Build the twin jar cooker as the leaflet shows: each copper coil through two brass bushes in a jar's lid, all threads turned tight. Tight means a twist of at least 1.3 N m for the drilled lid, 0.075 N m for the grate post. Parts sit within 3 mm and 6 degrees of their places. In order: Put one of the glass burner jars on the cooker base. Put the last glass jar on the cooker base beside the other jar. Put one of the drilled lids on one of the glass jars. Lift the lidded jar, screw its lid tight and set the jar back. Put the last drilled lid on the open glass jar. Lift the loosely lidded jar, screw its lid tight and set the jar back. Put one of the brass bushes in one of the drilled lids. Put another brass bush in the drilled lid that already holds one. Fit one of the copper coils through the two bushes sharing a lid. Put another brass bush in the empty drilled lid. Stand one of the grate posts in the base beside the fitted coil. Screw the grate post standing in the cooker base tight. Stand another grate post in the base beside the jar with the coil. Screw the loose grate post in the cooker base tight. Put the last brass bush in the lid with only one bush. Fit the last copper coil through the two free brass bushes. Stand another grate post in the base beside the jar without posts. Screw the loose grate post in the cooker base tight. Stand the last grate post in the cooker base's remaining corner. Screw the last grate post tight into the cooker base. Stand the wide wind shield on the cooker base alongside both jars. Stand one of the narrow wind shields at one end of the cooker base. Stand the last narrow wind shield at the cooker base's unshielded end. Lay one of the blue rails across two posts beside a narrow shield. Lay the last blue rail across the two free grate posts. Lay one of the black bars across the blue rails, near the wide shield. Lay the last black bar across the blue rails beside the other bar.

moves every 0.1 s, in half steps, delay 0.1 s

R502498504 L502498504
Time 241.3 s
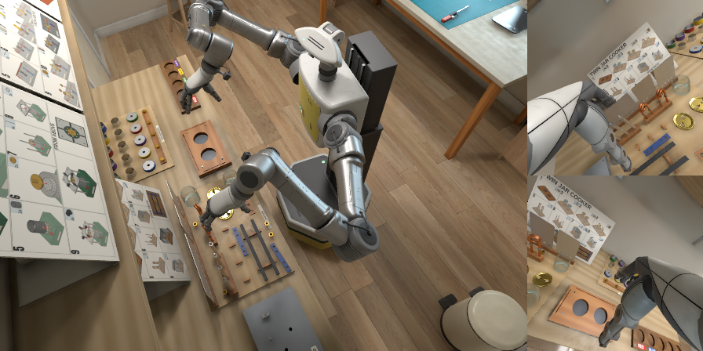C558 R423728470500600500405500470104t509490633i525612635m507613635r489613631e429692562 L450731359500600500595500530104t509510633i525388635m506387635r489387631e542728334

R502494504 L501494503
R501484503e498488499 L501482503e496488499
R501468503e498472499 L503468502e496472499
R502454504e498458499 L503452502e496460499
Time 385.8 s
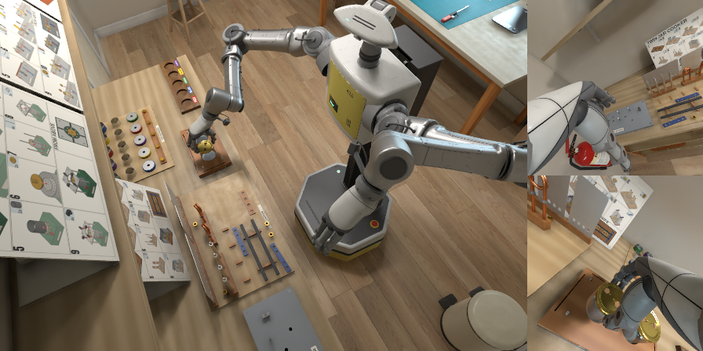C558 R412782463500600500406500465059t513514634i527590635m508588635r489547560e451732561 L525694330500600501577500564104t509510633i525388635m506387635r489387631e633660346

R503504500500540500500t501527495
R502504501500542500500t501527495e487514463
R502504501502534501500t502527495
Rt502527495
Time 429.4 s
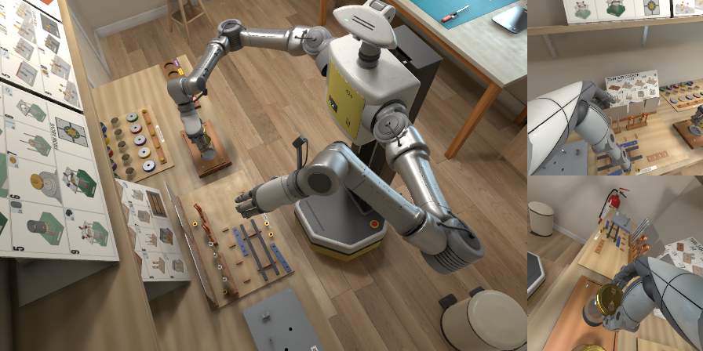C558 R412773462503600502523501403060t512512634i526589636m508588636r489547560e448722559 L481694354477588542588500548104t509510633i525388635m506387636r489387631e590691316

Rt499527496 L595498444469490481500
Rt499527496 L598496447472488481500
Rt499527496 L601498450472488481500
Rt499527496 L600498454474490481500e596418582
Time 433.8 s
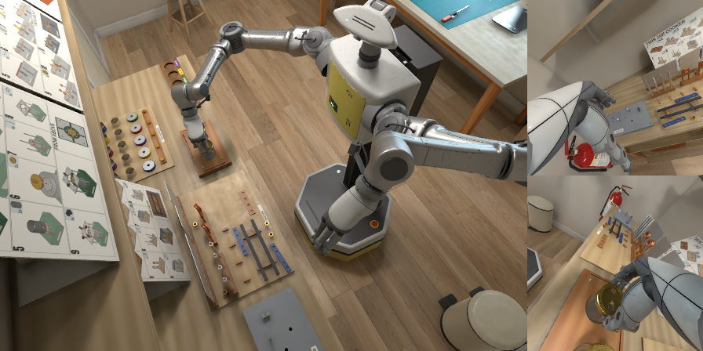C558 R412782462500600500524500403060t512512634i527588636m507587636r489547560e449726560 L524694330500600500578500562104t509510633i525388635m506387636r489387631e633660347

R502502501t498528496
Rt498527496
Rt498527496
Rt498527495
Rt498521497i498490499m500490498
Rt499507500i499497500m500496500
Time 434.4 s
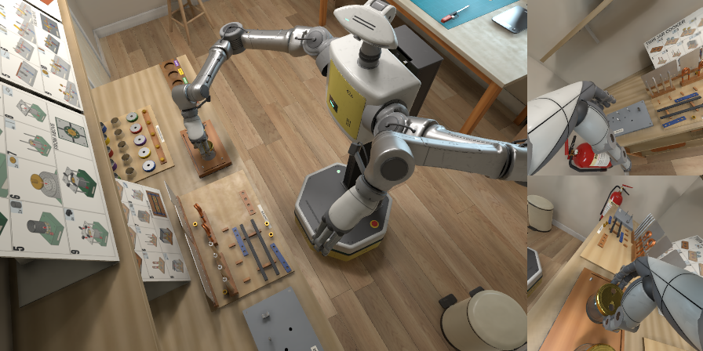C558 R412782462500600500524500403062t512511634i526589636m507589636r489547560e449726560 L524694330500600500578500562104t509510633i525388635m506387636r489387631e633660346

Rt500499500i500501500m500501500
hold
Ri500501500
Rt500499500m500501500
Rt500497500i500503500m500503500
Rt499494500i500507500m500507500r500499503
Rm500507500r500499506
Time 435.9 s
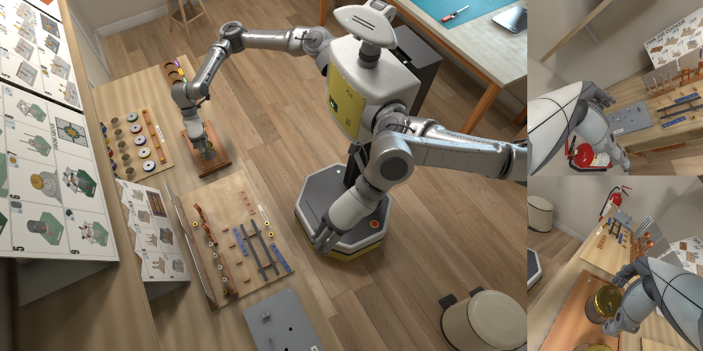C558 R412778462500600500524500403076t511505634i526597636m507597636r490543571e449724560 L524694330500600500578500562104t509510633i525388635m506387636r489387631e633660346

R502474501
R502488501
hold
hold
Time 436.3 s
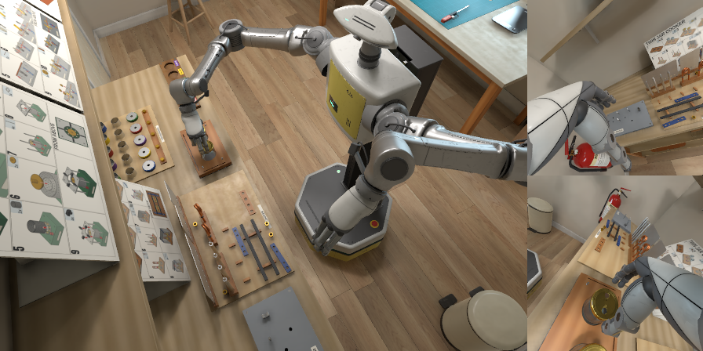C558 R412775462500600500524500403076t511505634i526597636m507597636r490543571e449723560 L524694330500600500578500562104t509510633i525388635m506387636r489387631e633660346

R515492486t500503500m499498499
R529482467t501506501i500496500m499495500
R545472444t501509501i500493500m500492500e485490471
R557470427500502500500t502510500i500490500m500490500e480486459
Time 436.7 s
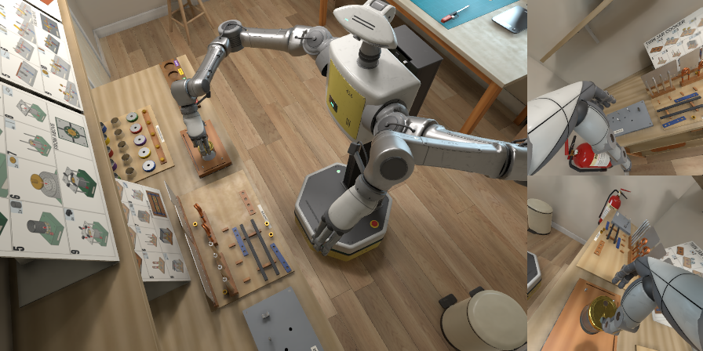C558 R417772456500600500524500403066t512511634i526593636m507592636r490543571e447722558 L524694330500600500578500562104t509510633i525388635m506387636r489387631e633660346

R563472417t501509500i500490500m500490500e479496451
R566478414500502500500t501508500i500489500m500490500
R567486413500502500500t501509500i500489500m500490500
R567492413500504500500t502509500i500494500m500495500
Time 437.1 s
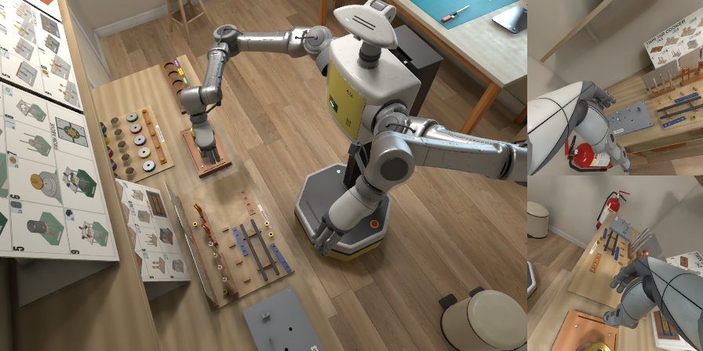C558 R428768440500600501523501403044t514521634i526581636m507580636r490543571e444721550 L524694330500600500578500562104t509510633i525388635m506387636r489387631e633660346

R568496414t501503500i500494500m500495500
R568498414497502500500t501504500m500496500
R568498414497502500500t500505499i500495499m500496499
R568498414t500501500i500499500m500499500
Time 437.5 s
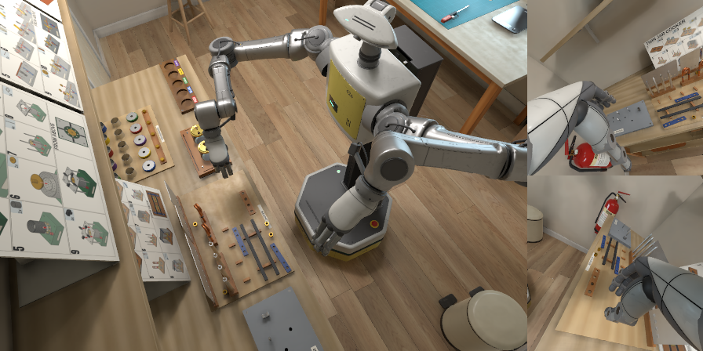C558 R442767422500600501521501402030t515528634i526573636m507573635r490543571e440724535 L524694330500600500578500562104t509510633i525388635m506387636r489387631e633660346

R567500412500502500500t500499500
R567500412497502500500t500499500
R567508415497504500500e504512412
R566518417e510518411
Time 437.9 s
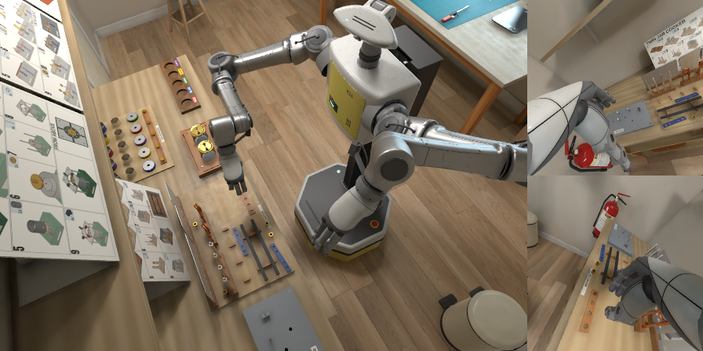C558 R457768401500600501519501402028t515529634i526573636m507573635r490543571e440728512 L524694330500600500578500562104t509510633i525388635m506387636r489387631e633660347

R563534420
R559548424497502500500
R552556434
R547558442
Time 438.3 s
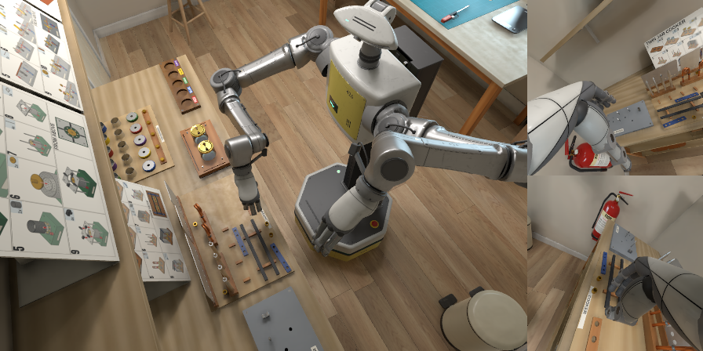C558 R469777385501600501517500402028t515529634i526573636m507573635r490543571e444735495 L525694330500600500578500562104t509510633i525388635m506387636r489387631e633660346

R535548459499502502500
R523534473
R510516488
R504504498
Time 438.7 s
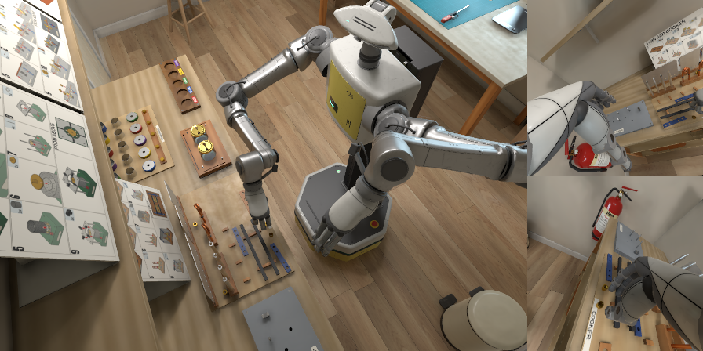C558 R475785378500600501517501401028t515529634i526573636m507573635r490543571e448740488 L525694330500600500578500562104t509510633i525388635m506387636r489387631e633660346

R500498503498500499500
hold
hold
R505510504
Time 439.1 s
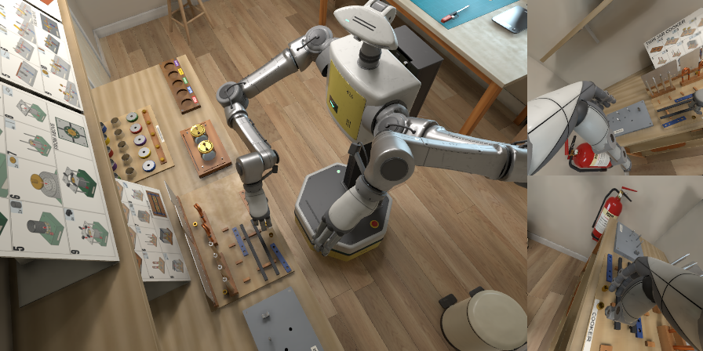C558 R474785378501600500517500401028t515529634i526573636m507573635r490543571e448740488 L524694330500600501578500562104t509510633i525388635m506387636r489387631e633660346

R509520508499502502500
R508526506
R503526505
R502528504
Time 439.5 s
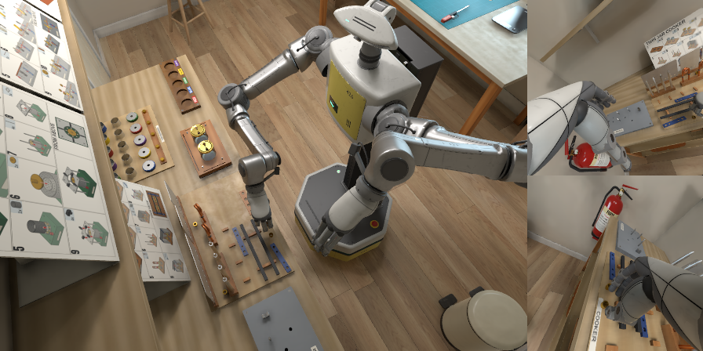C558 R475790378500600500516500401028t515529634i526573636m507573635r490543571e449744489 L525694330500600500578500562104t509510633i525388635m506387636r489387631e633660346

R502528504
R502526501
R500522503
R500514503
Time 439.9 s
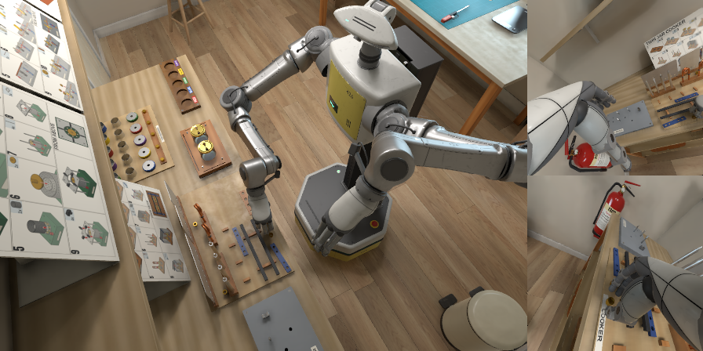C558 R476796378500600500516500401028t515529634i526573636m507573635r490543571e451748489 L524694330500600501578500562104t509510633i525388635m506387636r489387631e633660346

hold
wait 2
Rt500503501i500495500m500496500
Rt501504501i500494500m500495500
Rt501505500i500493500m500494500
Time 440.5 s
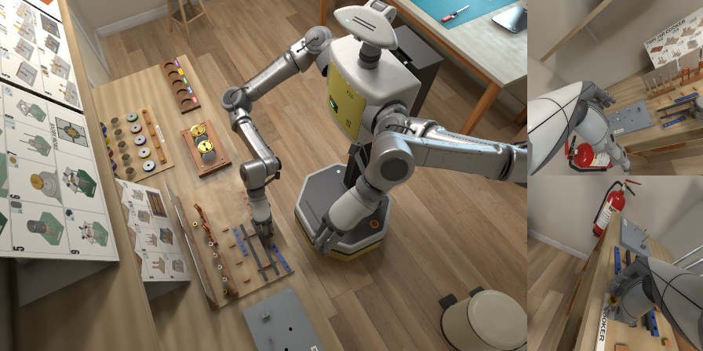C558 R476796378500600500516500401024t515530635i526570636m507571636r490543571e451748489 L525694330500600501578500562104t509510633i525388635m506387636r489387631e633660346

Rt501506500i500493500m500494500
Rt501506500i500493500m500494500
Rt501505500i500493500m500494500
Rt501506500i500493500m500494500
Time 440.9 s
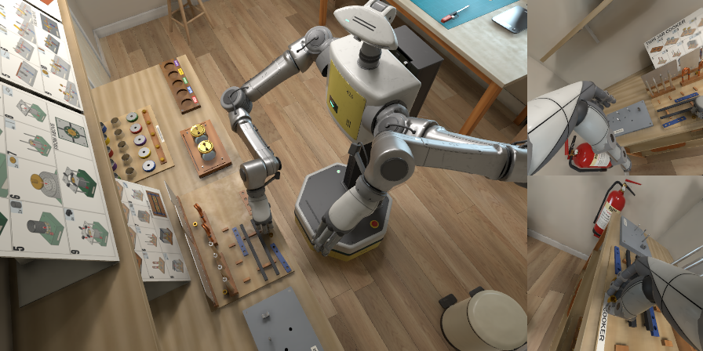C558 R475796378500600500516500401010t516536635i526562636m507563636r490543571e451748489 L524694330500600501578500562104t509510633i525388635m506387636r489387631e633660346

Rt500504499i499497499m500498499
Rt501509497i499497498m500497498r500501499
Rt501513495i498495497m500495497r500500497
Rt501513496m500494497r500500497
